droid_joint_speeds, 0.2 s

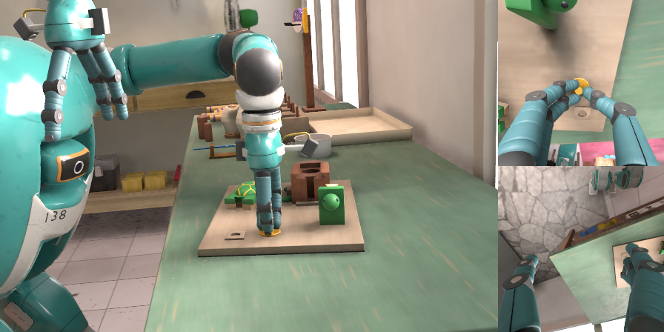R joints 156 96 -88 126 -54 102 154, 357 -256 1019, 0 0 -100, 0 100 0, 126, tips 0 -75 146, 12 74 147, -12 74 147. L joints 124 31 -81 78 -83 87 -6, 528 -51 815, -1 0 -100, 18 -98 -1, 3, tips 0 11 146, 12 -11 146, -12 -7 147. Torso joints 334. Base. Camera 779 -933 1122, -29 93 -23, 96 28 -8

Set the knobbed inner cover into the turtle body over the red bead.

[0.00, 0.00, 0.00, 0.00, 0.00, 0.00, 0.01, 0.00, 0.000, 0.000, 0.000, 0.000, 0.000, 0.000, 0.000, 0.000, 0.000, 0.09, 0.12, 0.07, 0.08, 0.08, 0.11, -0.02, 1.00, 0.000, 0.000, 0.000, 0.000, 0.005, -0.001, 0.000, 0.005, -0.003, 0.000, 0.000, 0.000, 0.00]
